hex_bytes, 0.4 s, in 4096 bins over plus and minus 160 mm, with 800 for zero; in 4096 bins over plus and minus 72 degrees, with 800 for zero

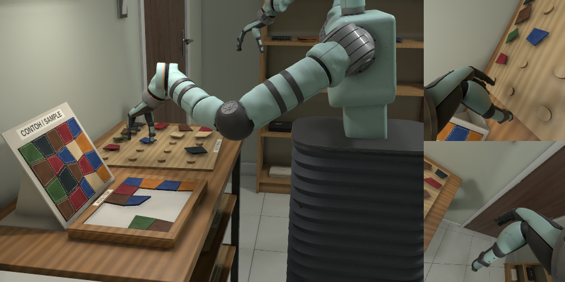R 140 211 1777, 0 100 0, -81 0 59, 81, tips 13 -10 103, 18 89 104, 3 90 105. L -204 405 1303, -2 99 -12, 89 -3 -44, 43, tips 12 -1 105, 13 -77 105, 6 -36 62. Base. Camera 486, 0 30 95, 100 0 0

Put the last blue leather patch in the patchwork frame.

7FC802802800800800000800800800800800800800800800C635507ED82087784877D800800800800800800800800800800800800
